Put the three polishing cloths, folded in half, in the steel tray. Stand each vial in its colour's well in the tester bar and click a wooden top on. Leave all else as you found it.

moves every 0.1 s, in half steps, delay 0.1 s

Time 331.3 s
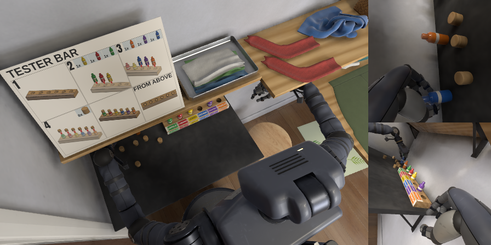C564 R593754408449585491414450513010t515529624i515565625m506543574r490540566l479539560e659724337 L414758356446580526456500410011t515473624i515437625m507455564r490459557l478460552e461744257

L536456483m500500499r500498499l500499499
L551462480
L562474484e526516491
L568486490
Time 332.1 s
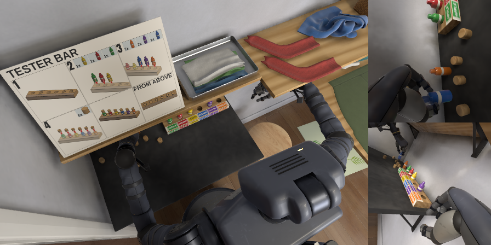C564 R593754408449585491414450513010t515529624i515565625m506543574r490540566l479539560e659724337 L441748352446580526456500410011t515473624i515437625m507455563r490457556l478459551e471749254

L571498519e536514522
L570498525500502500500e539512528
L570496527e526506525
L568496529500502500500e505498522
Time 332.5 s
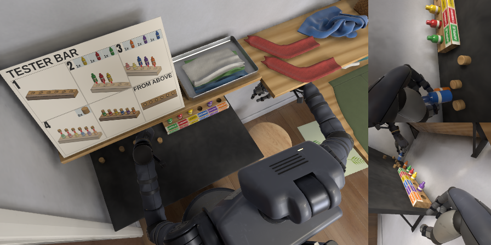C564 R593754408449585491414450513010t515529624i515565625m506543574r490540566l479539560e659724337 L455748356446580527456500410011t515473624i515437625m507455563r490457556l478459551e477752258

L568498529e497496521
L568498529500502500500e494494524
L568498529e496494527
L570498527500502500500e493492529
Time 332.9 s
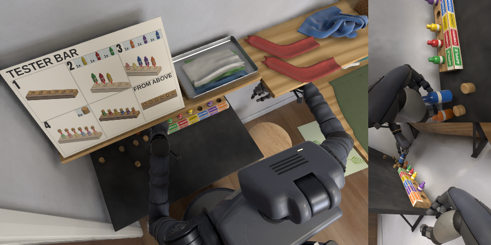C564 R593754408449585491414450513010t515529624i515565625m506543574r490540566l479539560e659724337 L472747363446580527455500411011t515473624i515437625m507455563r490457556l478459551e478751265

L570498527500504497500e486486533
L567498530e481482537
L567500530500502500500e483480543
L568500532500504500500e484478547
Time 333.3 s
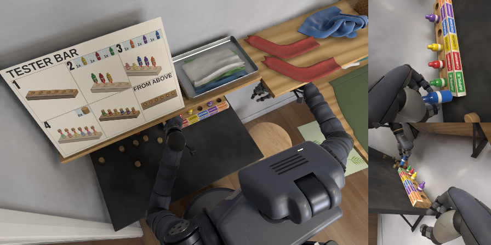C564 R593754408449585491414450513010t515529624i515565625m506543574r490540566l479539560e659724337 L488747370447580528453500412011t515473624i515437625m507455563r490457556l478459551e474747273

L568500532e487474550
L567500533500504497500e491472552
L565500531e502474553
L565498531e523484549
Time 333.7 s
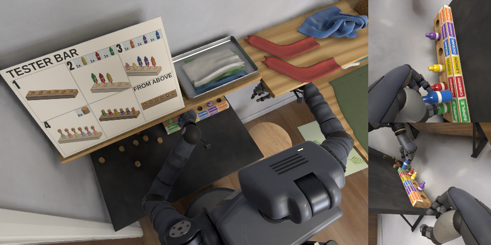C564 R593754408449585491414450513010t515529624i515565625m506543574r490540566l479539560e659724337 L503747377448580529451500413011t515473624i515437625m507455563r490457556l478459551e473741285

L567498533500504500500
L568500534
L562500537
L554500543502502499500e532478544
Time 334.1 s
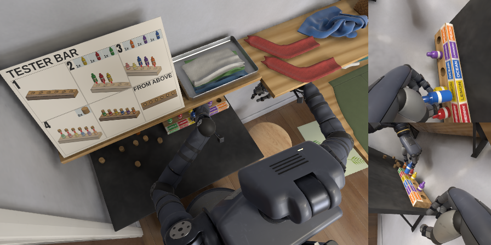C564 R593754408449585491414450513010t515529624i515565625m506543574r490540566l479539560e659724337 L516747384448580530450500414011t515473624i515437625m507455563r490457556l478459551e480740292

L544502552e511462551
L527506553e498456551
L510512549e492460540
L498514538e489470527
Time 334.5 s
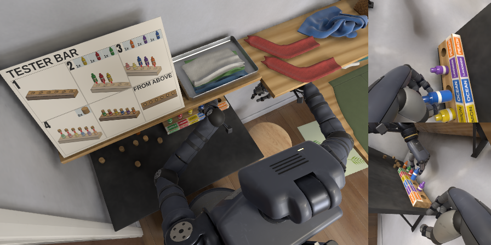C564 R593754408449585491414450514010t515529624i515565625m506543574r490540566l479539560e659724337 L524749396448580530449500414011t515473624i515437625m507455563r490457556l478459551e484730305

L493512526e490480516
L493508514e494488508
hold
hold
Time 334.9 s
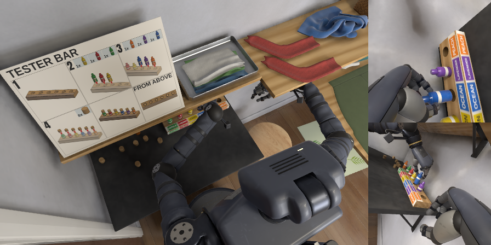C564 R593754408449585491414450513010t515529624i515565625m506543574r490540566l479539560e659724337 L523751400449580531449500414011t515473624i515437625m507455563r490457556l478459551e483727307

L500500500
L500502500
Le491492505
L502506499501500502500e487488506
L500508497e488490505
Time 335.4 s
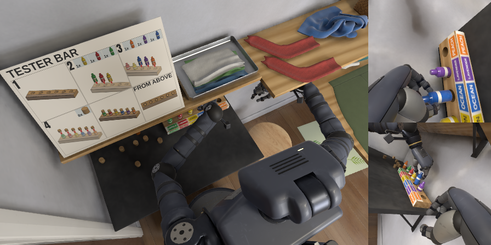C564 R593754408449585491414450513010t515529624i515565625m506543574r490540566l479539560e659724337 L523751400449580531449500414011t515473624i515437625m507455563r490457556l478459551e482727307

L499508498
L500506500
L500506500
L500504500
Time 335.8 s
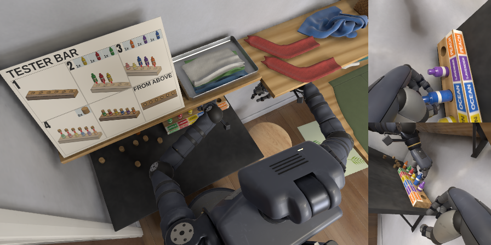C564 R593754408449585491414450513010t515529624i515565625m506543574r490540566l479539560e659724337 L523753400448580531449501414011t515473624i515437625m507455563r490457556l478459551e481726308

L500502500
hold
hold
L500502500
L500506500
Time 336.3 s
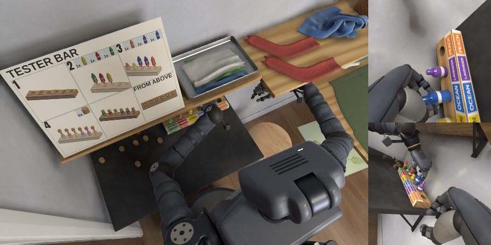C564 R593754408449585491414450513010t515529624i515565625m506543574r490540566l479539560e659724337 L523754400448580531449501414011t515473624i515437625m507455563r490457556l478459551e481726308

L500510500
L500512500
L502514499
L502512499
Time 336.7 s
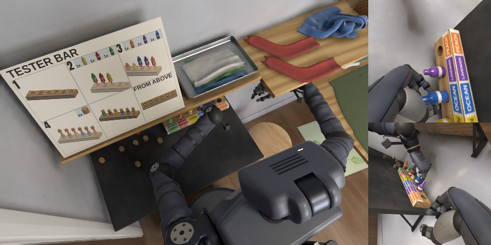C564 R593754408449585491414450513010t515529624i515565625m506543574r490540566l479539560e659724337 L523756400448580531449500414011t515473624i515437625m507455563r490457556l478459551e481727307

L500510500
L499506498
hold
hold
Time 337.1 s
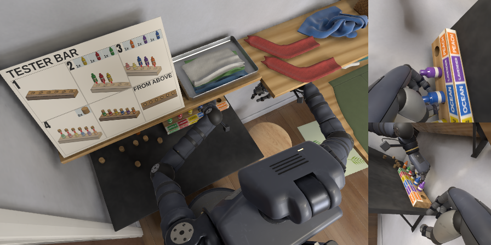C564 R593754408449585491414450513010t515529624i515565625m506543574r490540566l479539560e659724337 L524758400448580531449501414011t515472624i515437625m507455563r490457556l478459551e481727307

hold
L498500501t500495499i501506499
L498496501t501500500i500501500
L500492500t500502500i500499500
L500492500t500503500i500497500
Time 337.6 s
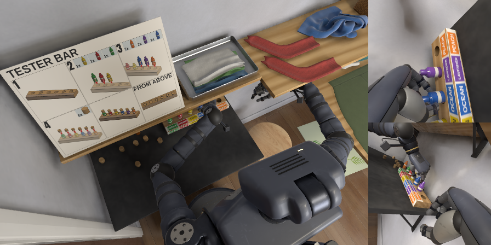C564 R593754408449585491414450513010t515529624i515565625m506543574r490540566l479539560e659724337 L523758400448580531449500414012t515473624i515436626m507455563r490457556l478459551e481727307

L500494500t500503500i500496500
hold
Lt500501500i500497500m500501504r500501502l500501501
Lt500499500m500502507r500502506l501502505
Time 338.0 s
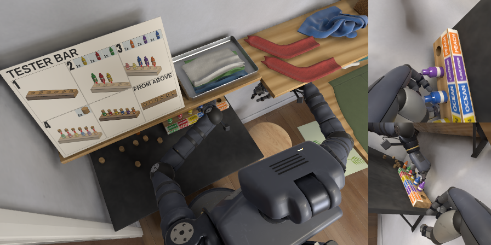C564 R593754408449585491414450513010t515529624i515565625m506543574r490540566l479539560e659724337 L523756400448580531449501414018t515477624i515432626m507455563r490457556l478459551e481727307

L500498500t500502500i500496499m500502507r500501504l500501504
L499488498m499500506r500503504l501501506
L500476497m499499505r500502504
L504468492i500499500l501501504
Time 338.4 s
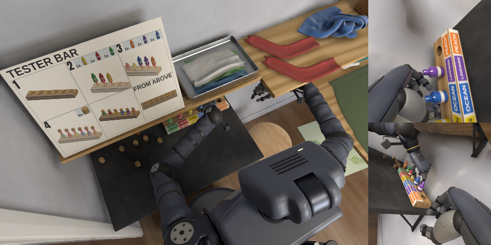C564 R593754408449585491414450513010t515529624i515565625m506543574r490540566l479539560e659724337 L523755400448580531449501414020t515478624i515428625m507457571r490459561l478460556e481727307

L506466482l500500502
L507476468r500499502
L505492456
L504500452
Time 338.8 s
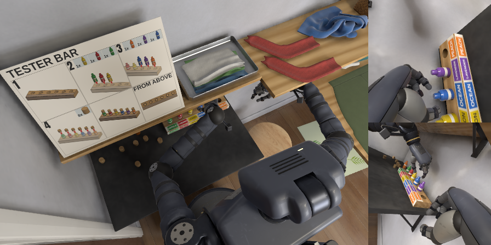C564 R593754408449585491414450513010t515529624i515565625m506543574r490540566l479539560e659724337 L525749396448580531449501414022t515479624i515427625m506456574r490460565l479461559e480726307

L504500452
L504500452
L506502451e486510483
L504502455
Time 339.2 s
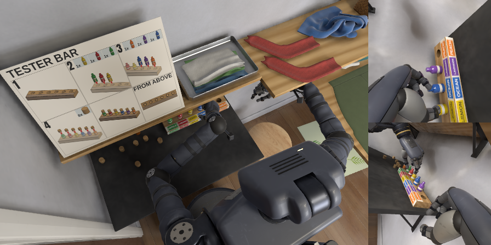C564 R593754408449585491414450513010t515529624i515565625m506543574r490540566l479539560e659724337 L526749384449580532449501414022t515479624i515427625m506456574r490460566l478461560e476731301

L503500461
L503500469
L503500479
L502500490
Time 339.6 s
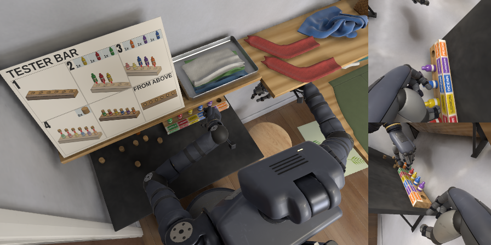C564 R593754408449585491414450513010t515529624i515565625m506543574r490540566l479539560e659724337 L526749376448580532449501414022t515479624i515427625m506456574r490460566l478461560e474732299

L500500497
hold
hold
L497500500
L492500499499500498500
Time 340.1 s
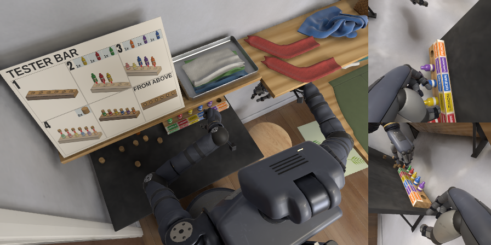C564 R593754408449585491414450513010t515529624i515565625m506543574r490540566l479539560e659724337 L527749375448580531449501414022t515479624i515427625m506456574r490460566l478461560e474733298

L482500497496502495500e496512483
L468502496495502494500e494522468
L450502493494502492500e491526458
L433502491495502491500e486530446
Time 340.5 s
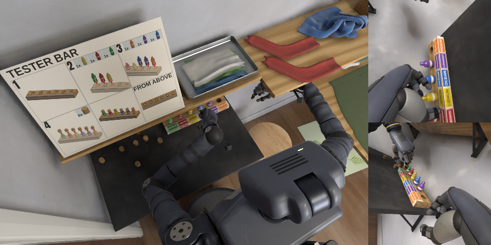C564 R593754408449585491414450513010t515529624i515565625m506543574r490540566l479539560e659724337 L519749374452583529448500415022t515479624i515427625m506456574r490460566l478461560e472736292

L419504487496502493500e486532436
L405506480498502494500e487532428
L394504474e485530423
L389504467503500500500e487524422
